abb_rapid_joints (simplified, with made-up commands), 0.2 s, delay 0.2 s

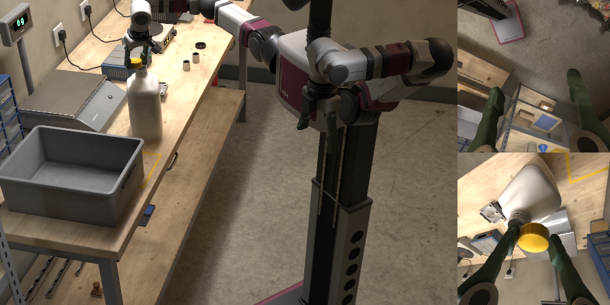R joints 2 95 67 -102 84 -119, 338 -629 311, 5 -31 -95, 99 13 0, 46. L joints 16 138 112 -39 88 -161, 270 287 501, 0 0 -100, 0 100 0, 100. Torso joints 942. Camera 1081 1220 1340, -42 -69 -59, -85 52 -1
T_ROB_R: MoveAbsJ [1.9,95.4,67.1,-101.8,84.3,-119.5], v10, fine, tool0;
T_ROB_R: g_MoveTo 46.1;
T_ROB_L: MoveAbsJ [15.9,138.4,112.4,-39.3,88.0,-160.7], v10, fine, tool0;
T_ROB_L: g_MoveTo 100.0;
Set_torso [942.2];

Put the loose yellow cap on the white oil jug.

T_ROB_R: MoveAbsJ [-6.2,101.5,60.9,-93.1,79.0,-126.4], v200, fine, tool0;
T_ROB_R: g_MoveTo 36.5;
T_ROB_L: MoveAbsJ [15.8,138.5,112.4,-39.2,87.9,-160.8], v10, fine, tool0;
